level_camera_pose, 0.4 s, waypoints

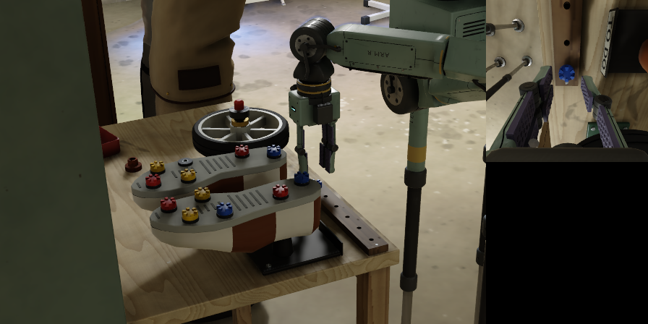R 103 690 1405, 0 100 0, -93 0 -36, 36. Base. Camera 756, -2 44 90, 100 5 0
R526673601500600500407500464036 B500500500

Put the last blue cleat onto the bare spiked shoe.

R526679601500600500407500463036
